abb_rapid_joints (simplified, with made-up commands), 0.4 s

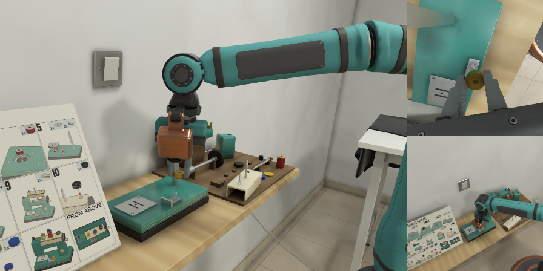R joints -37 -7 109 0 77 -89, 481 310 115, 0 -1 -100, -81 -58 0, 25. Base. Camera -20 846 405, 61 -75 -27, -76 -65 7
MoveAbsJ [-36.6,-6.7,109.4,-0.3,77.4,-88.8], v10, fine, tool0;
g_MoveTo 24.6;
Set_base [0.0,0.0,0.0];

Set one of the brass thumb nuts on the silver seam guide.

MoveAbsJ [-36.7,-6.3,108.9,-0.2,77.2,-88.8], v20, fine, tool0;
g_MoveTo 13.6;
Set_base [0.0,0.1,0.0];
